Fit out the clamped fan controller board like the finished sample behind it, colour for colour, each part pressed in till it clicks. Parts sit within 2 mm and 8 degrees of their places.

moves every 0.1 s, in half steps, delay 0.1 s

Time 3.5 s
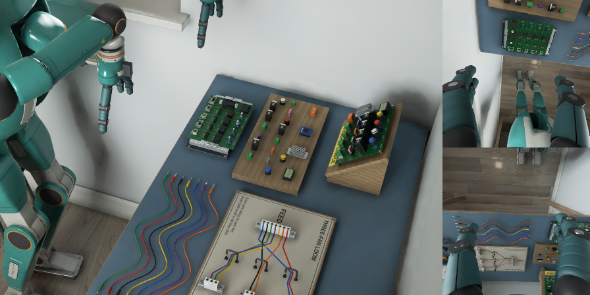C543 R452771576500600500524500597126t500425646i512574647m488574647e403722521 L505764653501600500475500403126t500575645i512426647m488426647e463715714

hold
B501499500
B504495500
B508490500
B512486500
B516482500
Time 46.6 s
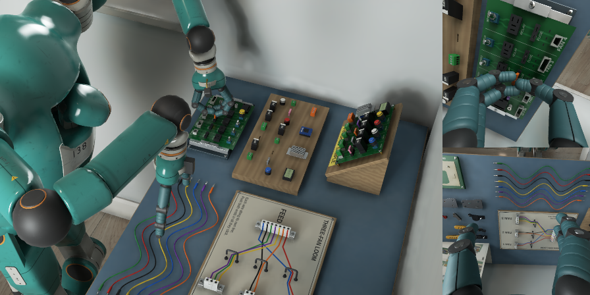C543 R488771502500600500524500597126t500425646i512574647m488574647e440722446 L514826638522597489403522504000t500507628i512491631m488500628e467722692

Lt500487492
hold
hold
L498512508
L497514510
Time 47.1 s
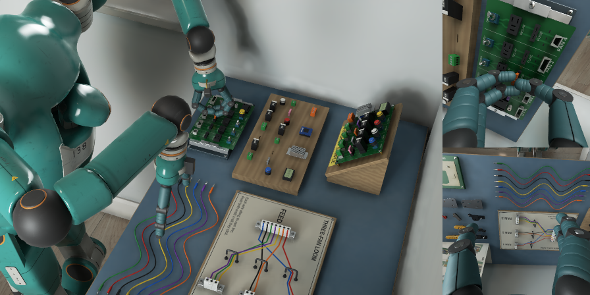C543 R488771502500600500524500597126t500425646i512574647m488574647e440722446 L513826638522597489403522504000t500506628i512491631m488500628e467722692

L495516509502498501500
L495518509
L495518509
L497518510t500487491i500516492
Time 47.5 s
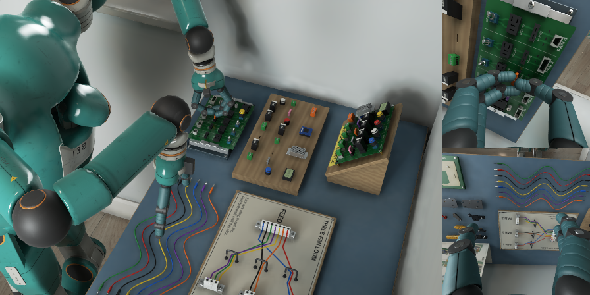C543 R488771502500600500524500597126t500425646i512574647m488574647e440722446 L513826638522597489403523503000t500506628i512491631m488500627e467722692

hold
hold
L498520511
L497522512
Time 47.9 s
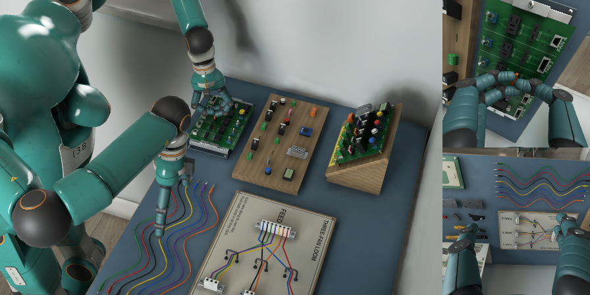C543 R488772502500600500524500597126t500425646i512574647m488574647e440722446 L513826638523597488403523504000t500506628i512490630m488500627e467722692

L497522512
L497522512
hold
hold
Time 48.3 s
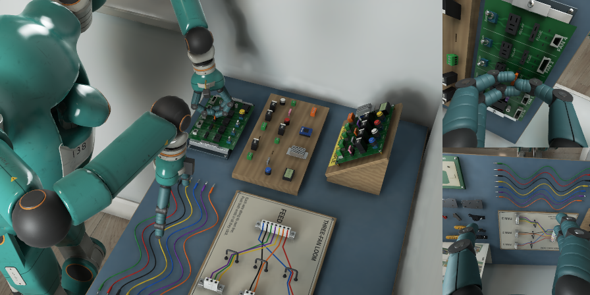C543 R488772502500600500524500597126t500425646i512574647m488574647e440722446 L513827638523597488403523504000t500506628i512490630m488500627e467723692

hold
hold
L499508506502500501500
L499500502500500500500
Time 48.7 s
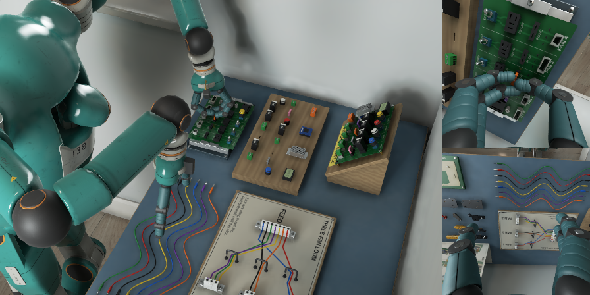C543 R488771502500600500524500597126t500425646i512574647m488574647e440722446 L513827638522597488403523503000t500506628i512490630m488500627e467723692

L500500500
Lt500490493i500512494m500504497
Lt500497498i500504498m500502499
Lt500501500i500499500m500499500
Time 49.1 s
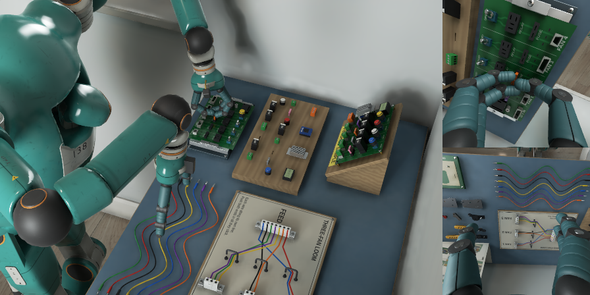C543 R488771502500600500524500597126t500425646i512574647m488574647e440722446 L513827638523597488403523503000t500506629i512491631m488500628e467723692

Lt500502500i500498500m500498500
Lt500504500i500496500m500497500
Lt500504500i500495500m500496500
Lt500505500i500495500m500491501
Lt500504500i500499500m500490502
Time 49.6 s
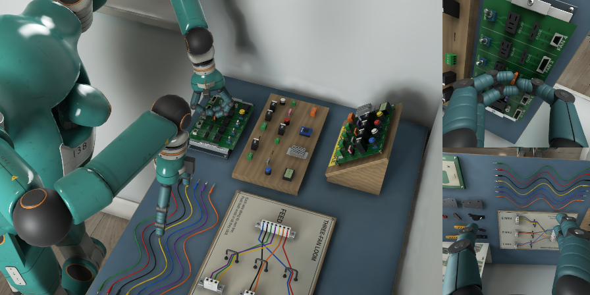C543 R488771502500600500524500597126t500425646i512574647m488574647e440722446 L513827638522597488403523503000t500509629i512488631m488497628e467723692

Lm500490503
Lt500502501m500495502
hold
L500500500
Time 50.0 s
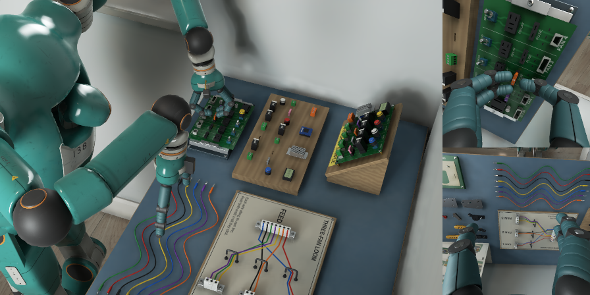C543 R488771502500600500524500597126t500425646i512574647m488574647e440722446 L513827638523597488403523503009t500513629i512486631m488487630e467723692

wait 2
L501488498
L506478494502502501500
L521476476504508505500
L538480455507512509500
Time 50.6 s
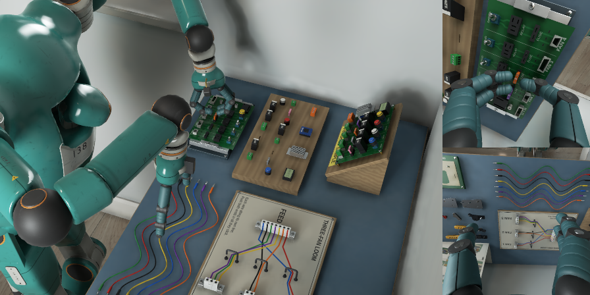C543 R488771502500600500524500597126t500425646i512574647m488574647e440722446 L514824637522597488403523504010t500514630i512486631m488487631e466722692

L557488436508514510500
L568498424508514507500
L572504417508514507500e581512413
L572506417508512507500e574514407
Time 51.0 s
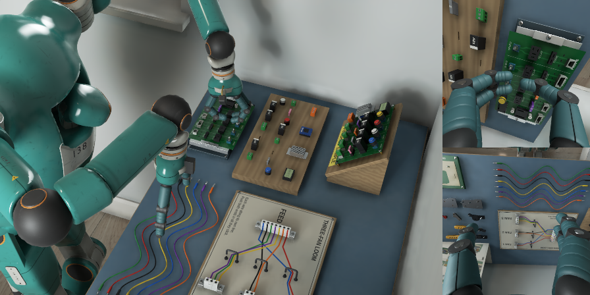C543 R488771502500600500524500597126t500425646i512574647m488574647e440722446 L525822625515598492403517515010t500514630i512486631m488487631e480723681

L572510417506512506500e565522406
L570516421505514508500e558532406
L561518432505514508500
L552514443506512506500
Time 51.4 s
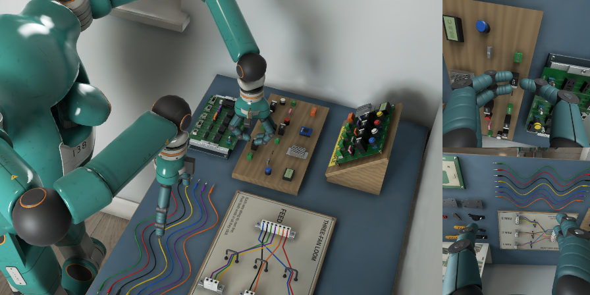C543 R488772502500600500524500597126t500425646i512574647m488574647e440722446 L540824607509600495404510525010t500514630i512486631m488487631e495728660

L535514460504510505500
L520514475502508504500
L511510490
L504504498
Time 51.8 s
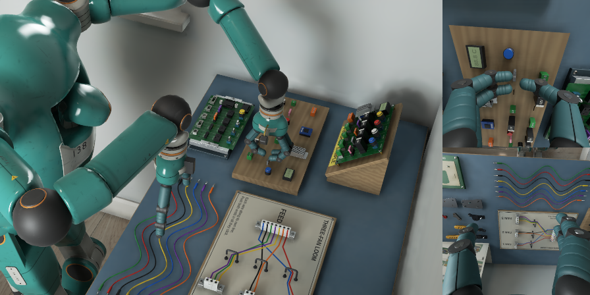C543 R488771502500600500524500597126t500425646i512574647m488574647e439722446 L548827597504600498406504533010t500514630i512486631m488487631e500734647

L500500500500500500500
hold
hold
L500506500
L500512500500498500500
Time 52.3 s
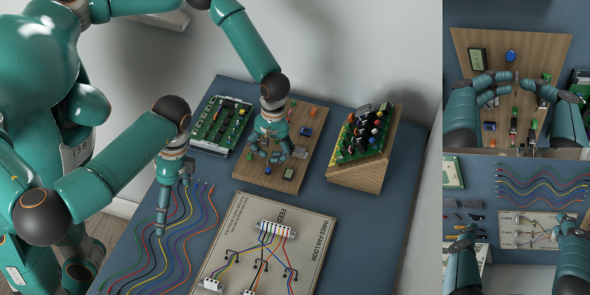C543 R488771502500600500524500597126t500425646i512574647m488574647e439722446 L548827597504600498406504533010t500514630i512486631m488487631e501735646

L500512500
L500508500
hold
hold
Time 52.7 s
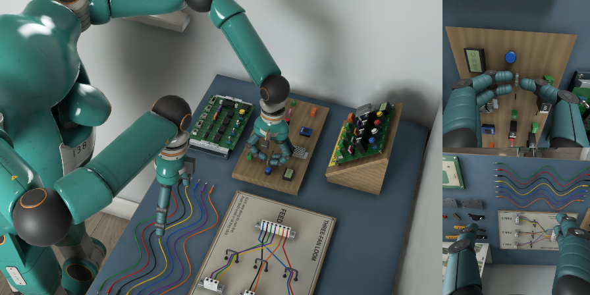C543 R488771502500600500524500597126t500425646i512574647m488574647e439722446 L548829597504600498406504533010t500514630i512486631m488487631e501736646

Lt500495500i500505500m500504500
Lt500494500m500505500
Li500505500m500505500
Lt500496500i500506500m500505500
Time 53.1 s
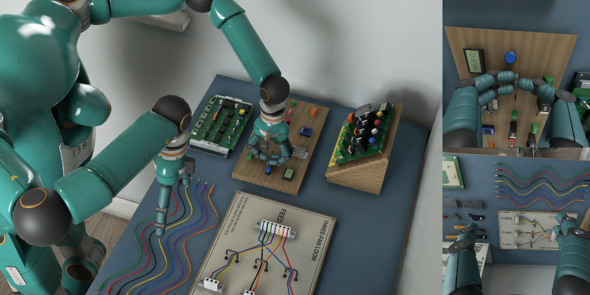C543 R488771502500600500524500597126t500425646i512574647m488574647e439722446 L548829597504600498406504533001t500509630i512491631m488490631e501736646

Lt500501500i500503500m500502500
Lt500499498i500502499m500502499
Lt500497497i500502498m500502498
Lt500495497i500502498m500503498
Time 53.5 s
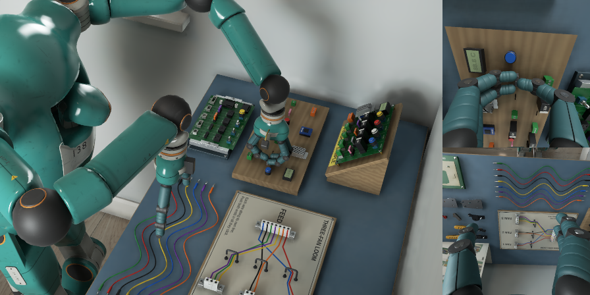C543 R488771502500600500524500597126t500425646i512574647m488574647e439722446 L548829597504600498406504533000t500509630i512493631m488492631e501736646

hold
Lt500497499
L500498500
L500492500
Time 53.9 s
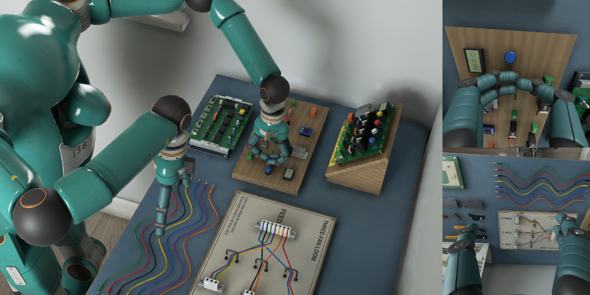C543 R488771502500600500524500597126t500425646i512574647m488574647e439722446 L548829597504600498406504533000t500509629i512492631m488492631e501736646

L502486501
L502484501
L498480499
L494476503
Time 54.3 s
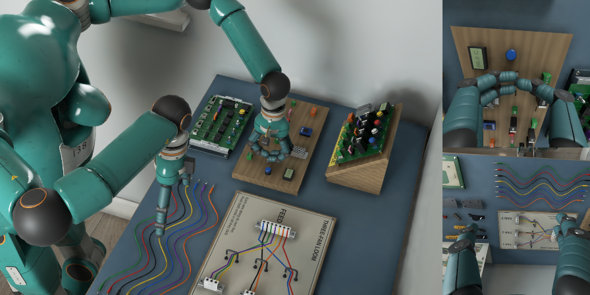C543 R488771502500600500524500597126t500425646i512574647m488574647e439722446 L548826597504600498406504533000t500508629i512492631m488492631e500735646

L481470517
L462470533e482462543
L443476550e474458559
L430484559
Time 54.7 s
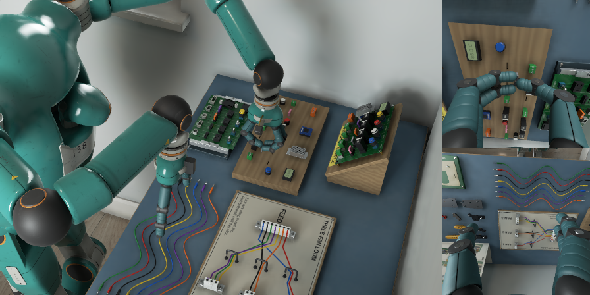C543 R488771502500600500524500597126t500425646i512574647m488574647e439722446 L543820602504600498406504533000t500508629i512492631m488492631e498729652

L422498565
L423498568
L421504567
L423510564
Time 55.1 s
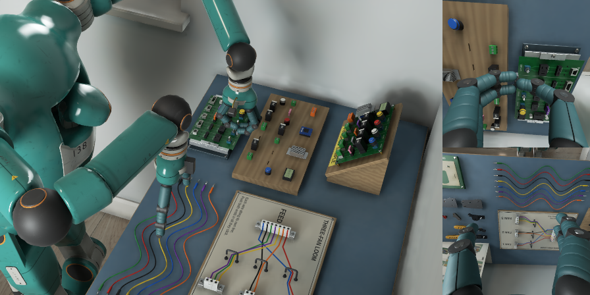C543 R488771502500600500524500597126t500425646i512574647m488574647e439722446 L526819616504600498406505533000t500508629i512492631m488492631e489723669

L436514553e458490547
L448516544
L464514530502502501500
L474516520
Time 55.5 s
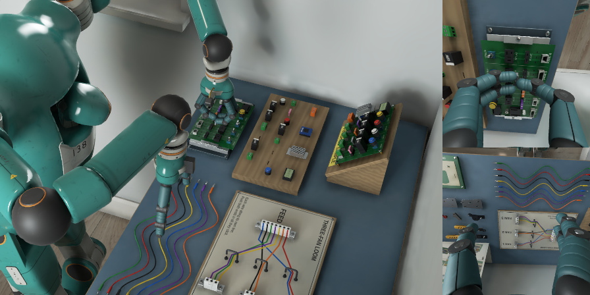C543 R488771502500600500524500597126t500425646i512574647m488574647e439721447 L513822627504600498406505533000t500508629i512492631m488492631e480721680

L490508508500500500500
hold
hold
L500502500500492500500
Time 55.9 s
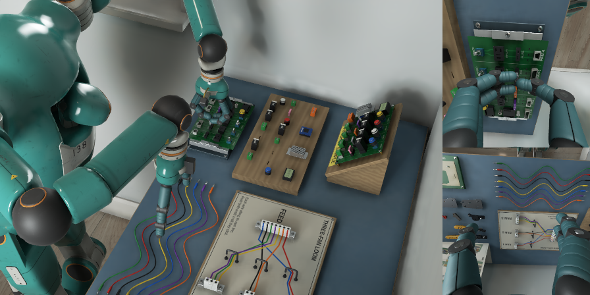C543 R488771502500600500524500597126t500425646i512574647m488574647e439722447 L511824629504600498406504533000t500508629i512492631m488492631e478722682

L499506502500486500500
L500506500
L500506500
L500506500
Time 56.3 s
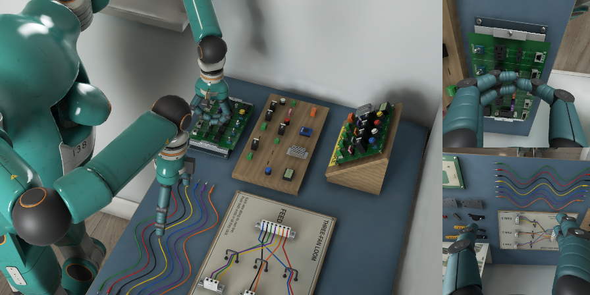C543 R488771502500600500524500597126t500425646i512574647m488574647e439722447 L511825629504600498404504527000t500508629i512492631m488492631e478722682

hold
L500504500499498497500
L500504500498498492500
L499504502495500485500
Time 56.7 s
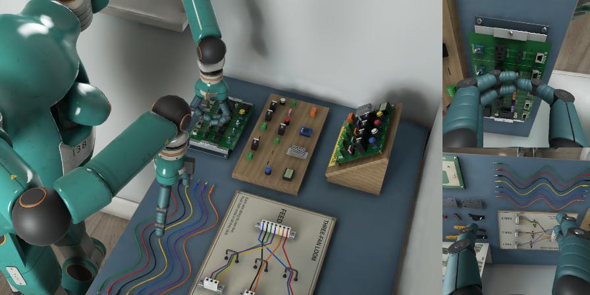C543 R488771502500600500524500597126t500425646i512574647m488574647e439722447 L511825629506600498404506527000t500508629i512492631m488492631e478722682

L499504502492500482500
L496504502493500480500
L497502501494500483500
hold
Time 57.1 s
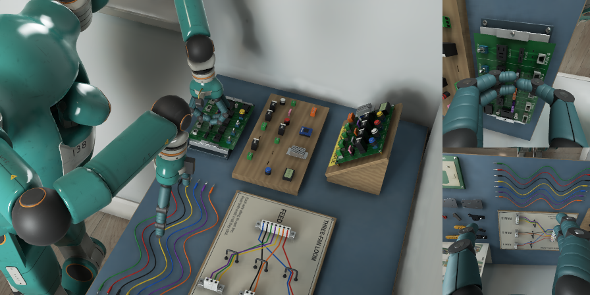C543 R488771502500600500524500597126t500425646i512574647m488574647e439722447 L511825629519598494406520526000t500508629i512492631m488492631e474723686

hold
hold
L499504502m500504498
L499508502
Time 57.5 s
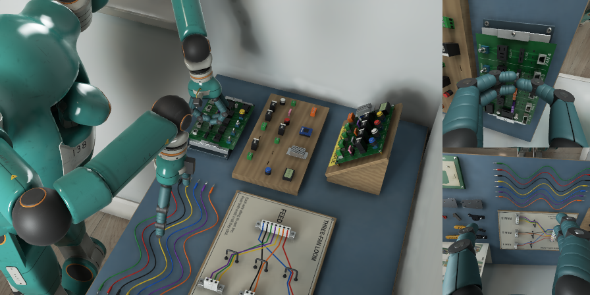C543 R488771502500600500524500597126t500425646i512574647m488574647e439722447 L511825629521597493406523526000t500508629i512492631m488492631e473723687

L499510502t500498500
L499510502500500500500i500503499
L498510503
L498510503
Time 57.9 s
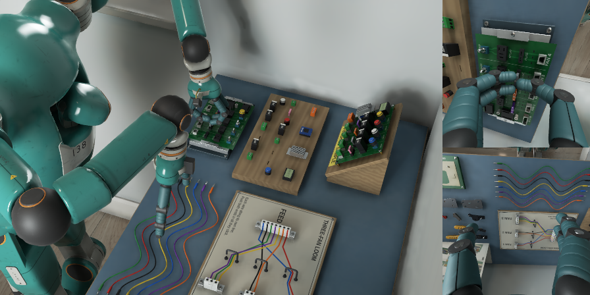C543 R488771502500600500524500597126t500425646i512574647m488574647e439722447 L511825629522597492406523526000t500508629i512492630m488492630e473723687

hold
hold
L500512504
L500516504
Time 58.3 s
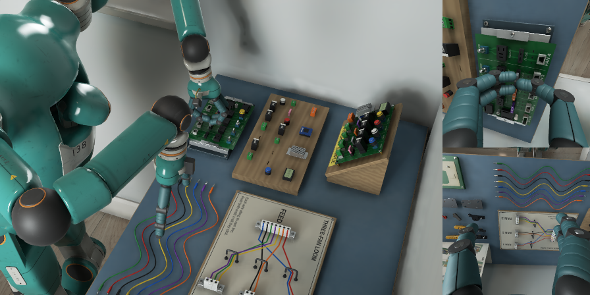C543 R488771502500600500524500597126t500425646i512574647m488574647e439722447 L511825629522597492406523526000t500508629i512492630m488492630e473723687

L497518505
L497518505
hold
hold
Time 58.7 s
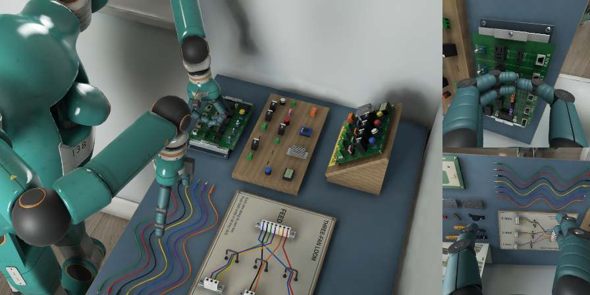C543 R488772502500600500524500597126t500425646i512574647m488574647e439722447 L510827629522597492406523526000t500509629i512493629m488492630e473724687

L503512506
L506512506t500496499m500504498
hold
L502508504t500495498i500505499
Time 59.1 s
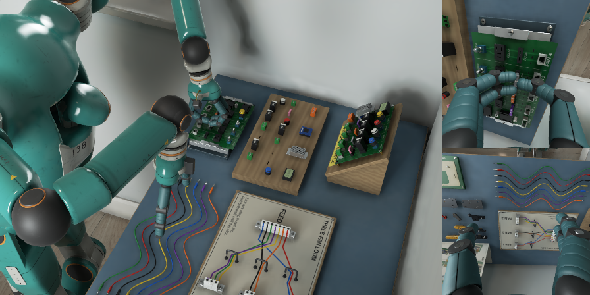C543 R488771502500600500524500597126t500425646i512574647m488574647e439722446 L511828630521597492406523526000t500508629i512492631m488495629e474724687

Li500506497m500502499
L502502501t500495498
Lt500495497i500507496m500502499
Lt500494497m500502499
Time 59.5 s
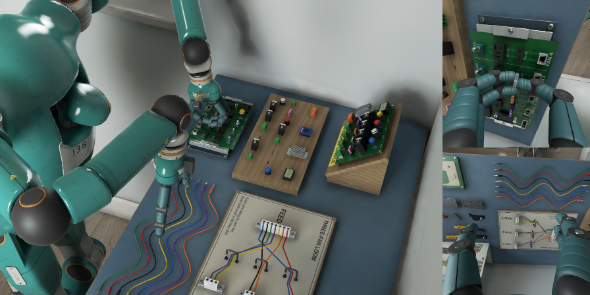C543 R488771502500600500524500597126t500425646i512574647m488574647e439721446 L511828630522597492406523526000t500507629i512492631m488496628e474725687

L502502501499500502500i500508496m500502499
L502502501492500509500t500494497m500503499
L502502504487500518500i500509496
L504504505484500523500t500493497m500503499
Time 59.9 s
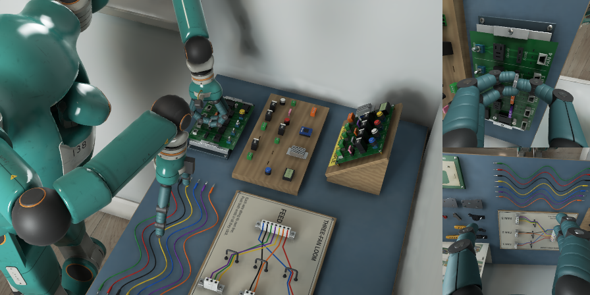C543 R488771502500600500524500597126t500425646i512574647m488574647e439721447 L511828630517598489405519525000t500506628i512493630m488497628e473724687

L503504502482500522500t500493496i500508496m500504498e501496498
L502504501489500514500
L500504500t500492496i500509496m500505498
Lt500492495i500509495
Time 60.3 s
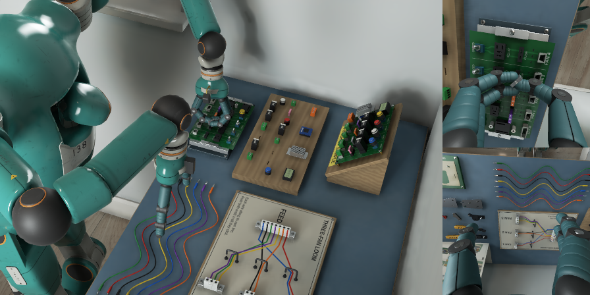C543 R488771502500600500524500597126t500425646i512574647m488574647e439721447 L511829630505598480403509524000t500505628i512494630m488498628e473723687

hold
Lt500491495i500510495m500506497
hold
Lt500490494i500511494m500506496
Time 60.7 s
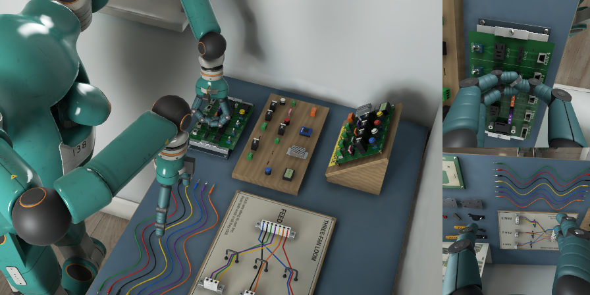C543 R488771502500600500524500597126t500425646i512574647m488574647e439722447 L511829630504598480403509524000t500505628i512494630m488498628e473724687

L499500502
L500494500t500489493i500512493m500507496
L501484498
L505476496500496500500t500488492i500513492m500508495
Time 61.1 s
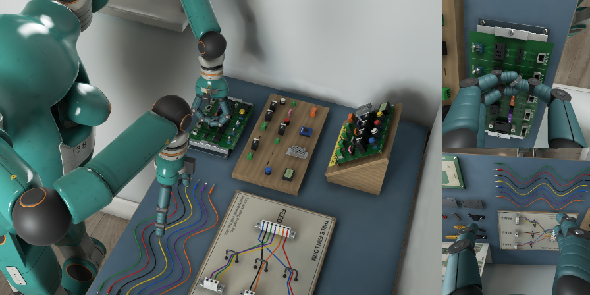C543 R488771502500600500524500597126t500425646i512574647m488574647e439722447 L511828630504598480403509524000t500504628i512494630m488499628e473723687

L520476482502482501500
L539480465504470505500
L559486447504466505500
L574488434505464503500i500514491e565502434
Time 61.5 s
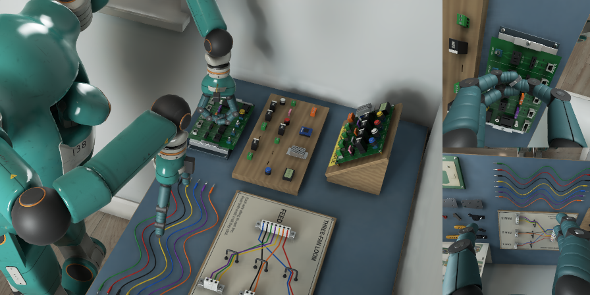C543 R488771502500600500524500597126t500425646i512574647m488574647e439721447 L517823625505598482401507509000t500504628i512494630m488499628e476722685

L581492430505464503500e567504421
L581498430503466502500e561512420
L581502430503466502500e554518416
L577514432503464502500e552526412
